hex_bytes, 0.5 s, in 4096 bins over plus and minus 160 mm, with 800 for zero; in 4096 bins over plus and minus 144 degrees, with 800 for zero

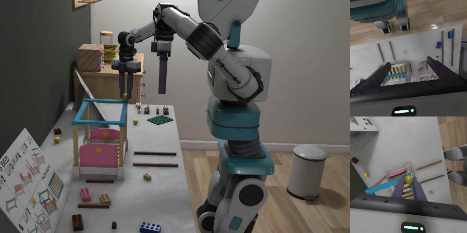R -198 498 1679, 0 100 0, 90 0 -43, 26. L -27 354 1351, 0 100 0, 3 0 -100, 128. Base. Camera 772, 2 33 94, 100 -6 0

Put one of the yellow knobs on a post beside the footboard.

800800800800800800AE1800800800800800800000800800800
